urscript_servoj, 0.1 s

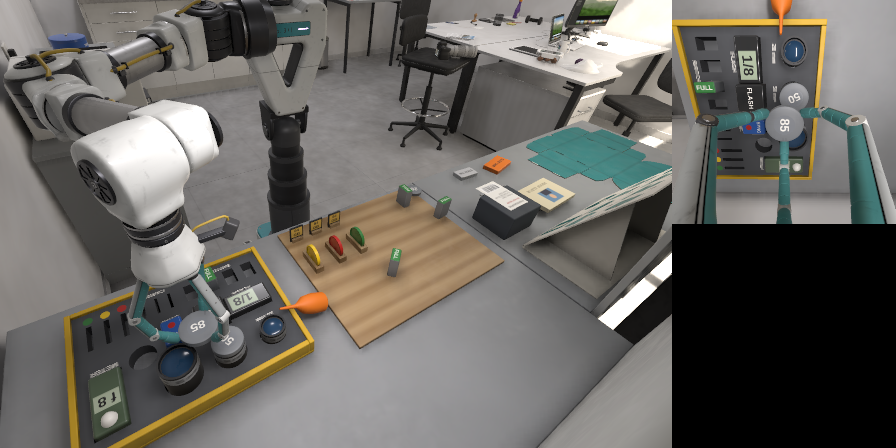R joints 86 58 -77 87 86 -97 57, 626 -433 123, -1 1 -100, 88 -47 -1, 53, tips 0 -31 198, 29 17 199, -29 17 199. Torso joints 317. Base. Camera 979 -419 598, -63 41 -65, 51 86 5
servoj([1.4957, 1.0144, -1.3376, 1.5220, 1.5006, -1.6846, 0.9871])
rq_move(178)
set_thumb([0.000, -0.031, 0.198])
set_index([0.029, 0.017, 0.199])
set_middle([-0.029, 0.017, 0.199])
set_torso([0.317])
set_base([0.000, 0.000, 0.0000])

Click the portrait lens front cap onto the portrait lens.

servoj([1.4829, 0.9917, -1.3391, 1.3751, 1.4663, -1.6576, 0.8609])
rq_move(199)
set_thumb([0.000, -0.013, 0.194])
set_index([0.005, 0.002, 0.191])
set_middle([-0.005, 0.002, 0.191])
